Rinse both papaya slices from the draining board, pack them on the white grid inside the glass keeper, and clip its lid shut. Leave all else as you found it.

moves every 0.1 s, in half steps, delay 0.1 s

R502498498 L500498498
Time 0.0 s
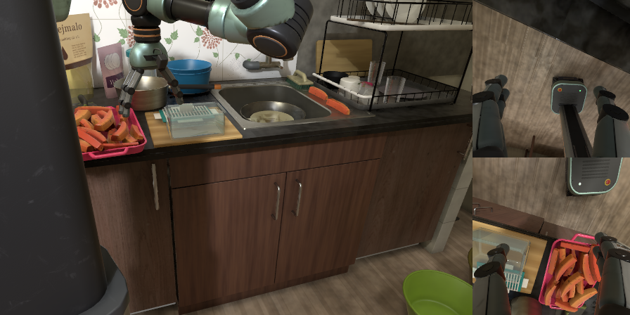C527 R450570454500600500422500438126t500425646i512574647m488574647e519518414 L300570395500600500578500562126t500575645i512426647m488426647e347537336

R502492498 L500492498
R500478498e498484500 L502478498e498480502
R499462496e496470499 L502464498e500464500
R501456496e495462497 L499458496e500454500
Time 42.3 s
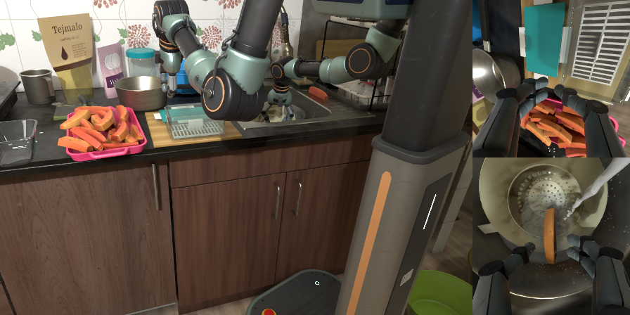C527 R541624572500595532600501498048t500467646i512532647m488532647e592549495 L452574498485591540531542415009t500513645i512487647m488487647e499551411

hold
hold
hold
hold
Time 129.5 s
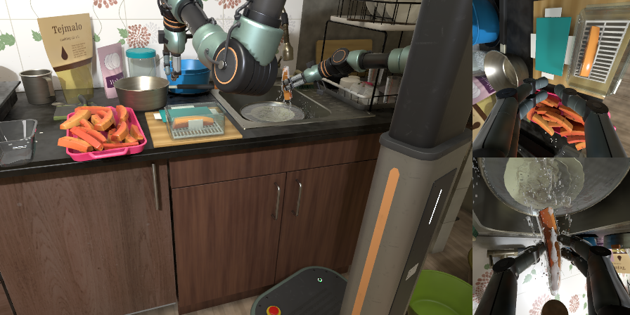C527 R552590584430550551441500419016t500485645i512517646m488520647e639539492 L455562499484591539533542416009t500513645i512487647m488487647e504538414

hold
R502498497
hold
hold
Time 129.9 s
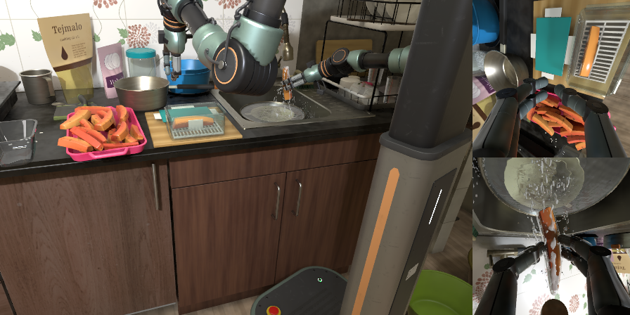C527 R552590583430550551441500419016t500485645i512517646m488520647e639539492 L455562499484591539533542416009t500513645i512487647m488487647e504538414

R501496498
hold
hold
hold
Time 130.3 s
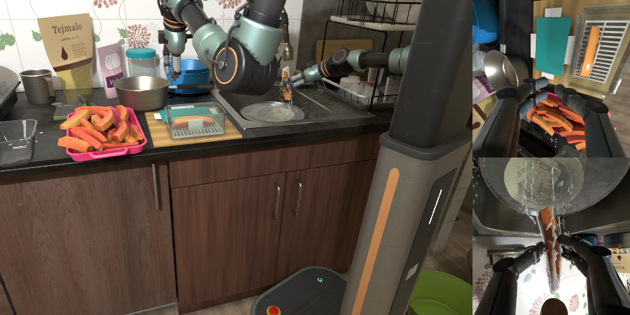C527 R552589583430550551441500419016t500485645i512517646m488520647e639539492 L455562499484591539533542416009t500513645i512487647m488487647e504538414

hold
hold
hold
hold
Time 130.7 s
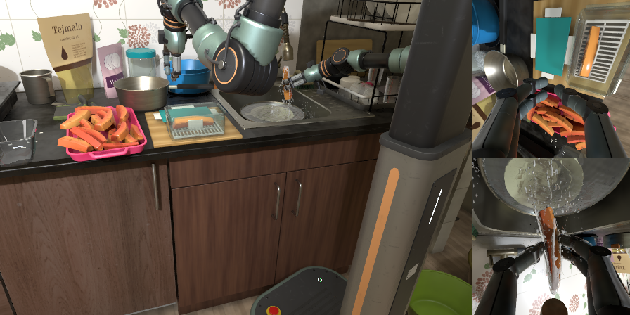C527 R552589583430550551441500419016t500485645i512517646m488520647e639539492 L455562499484591539533542416009t500513645i512487647m488487647e504538414

hold
R501496498
hold
hold
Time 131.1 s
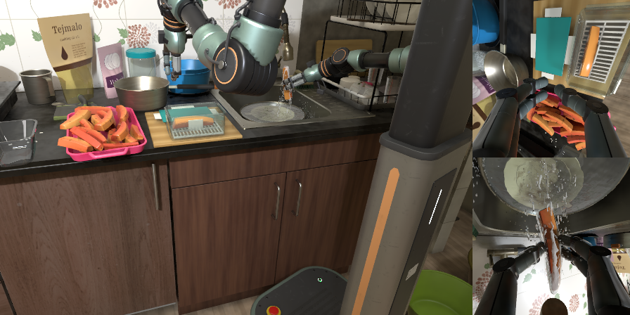C527 R552589583430550551441500419016t500485645i512517646m488520647e639539492 L455562499484591539533542416009t500513645i512487647m488487647e504538414

hold
hold
hold
hold
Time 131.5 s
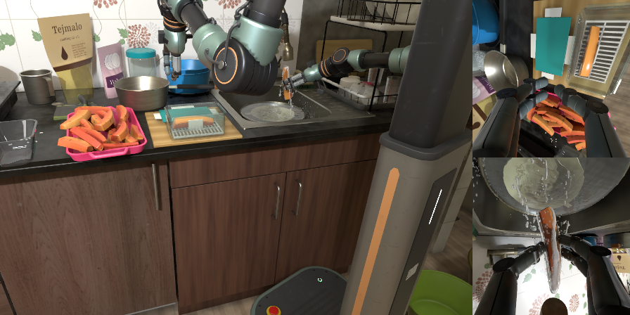C527 R552589583430550551441500419016t500485645i512517646m488520647e639539492 L455562499484591539533542416009t500513645i512487647m488487647e504538414

hold
hold
hold
R502496497
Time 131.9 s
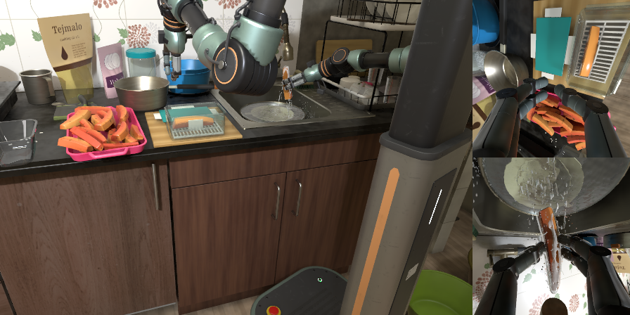C527 R552589583430550551441500419016t500485645i512517646m488520647e639539492 L455562499484591539533542416009t500513645i512487647m488487647e504538414

hold
hold
hold
hold
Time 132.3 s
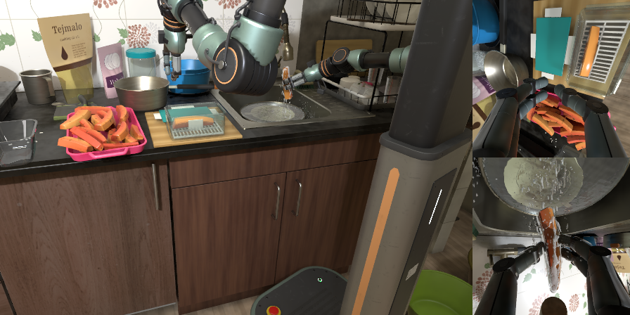C527 R552589583430550551441500419016t500485645i512517646m488520647e640539492 L455562499484591539533542416009t500513645i512487647m488487647e504538414

R504498498496502502500
R512496479480514511500
R524494458462526522500
R532492440445540533500
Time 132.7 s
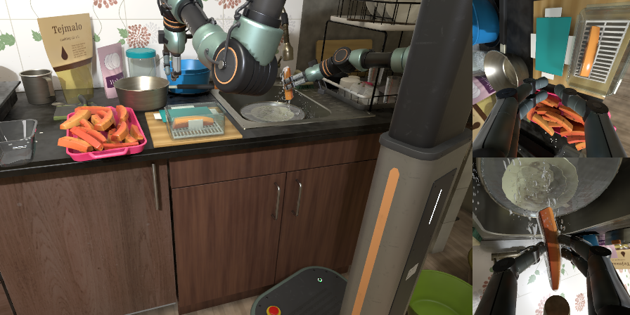C527 R554589581431551551436489424016t500485645i512517646m488520647e641538491 L455562499484591539533542416009t500513645i512487647m488487647e504538414

R537492434436546540500
R536490440433552540500
R531488458435550537500
R528486470436552535500
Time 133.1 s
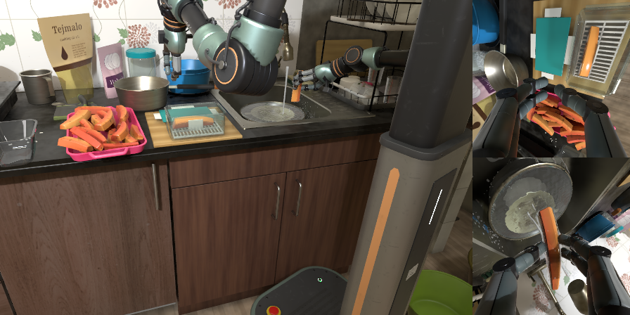C527 R561587568433556550426444463016t500485645i512517646m488520647e649535481 L455562499484591539533542416009t500513645i512487647m488487647e504538414

R526484487438552532500
R524480498438554532500
R525478505439556530500
R523478508440556528500
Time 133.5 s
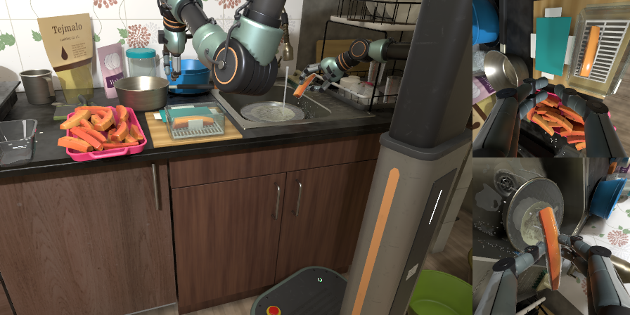C527 R566584566438563547438424520016t500485645i512517646m488520647e655533480 L455562499484591539533542416009t500513645i512487647m488487647e504538414

R522476510442560529500
R522476510442564529500
R524476511440568528500
R524476511440572528500
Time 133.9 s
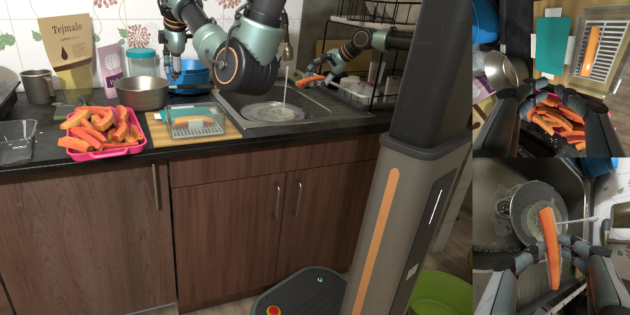C527 R571580568445571545473435571016t500485645i512517646m488520647e660530486 L455562499484591539533542416009t500513645i512487647m488487647e504538414

R524474511443576527500
R525472512443582527500
R525474512445582528500
R524476511448580526500
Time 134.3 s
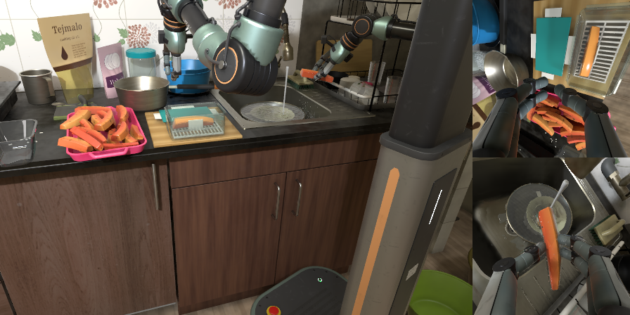C527 R576575571454579541530470590016t500485645i512517646m488520647e664528495 L455562499484591539533542416009t500513645i512487647m488487647e504538414

R520478509456572521500
R515482506471554515500
R509492500487526506500
hold
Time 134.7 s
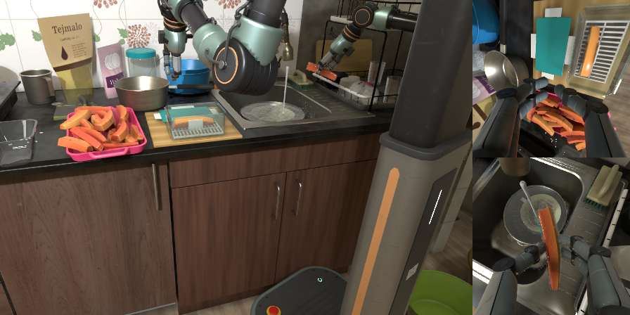C527 R580572573461584538569499572016t500485645i512517646m488520647e666525503 L455562499484591539533542416009t500513645i512487647m488487647e504538414

R499496497500500500500
hold
hold
hold
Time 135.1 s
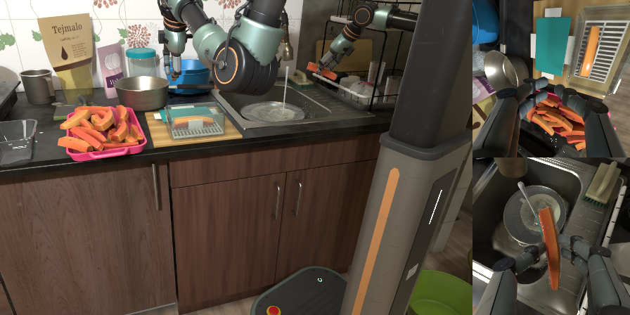C527 R580572573461584538570500571016t500485645i512517646m488520647e666525503 L455562499484591539533542416009t500513645i512487647m488487647e504538414

hold
B499501504
B497504513
B494507524
